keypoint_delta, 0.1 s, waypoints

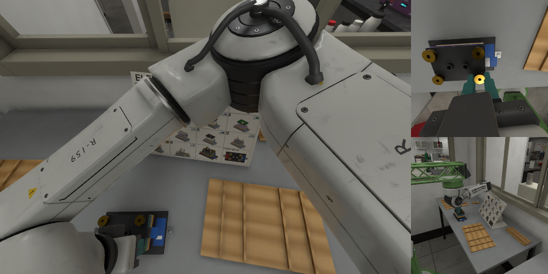R -173 416 -50, 0 100 0, 99 0 14, 24. Base. Camera 522, 0 85 52, 100 0 0

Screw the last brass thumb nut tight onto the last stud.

R500501500528500520471500480 B500499500
